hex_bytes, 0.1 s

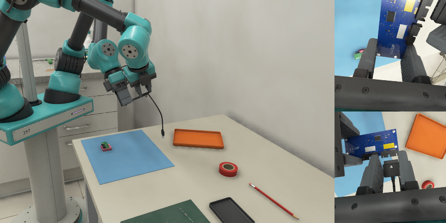R -73 290 930, 12 89 44, 87 -31 39, 26. L -137 342 939, 43 85 -29, 24 -42 -88, 39. Camera 523, 2 37 93, 100 -4 0

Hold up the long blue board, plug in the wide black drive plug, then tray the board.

808801809800800800FFF800800800800800800B0B
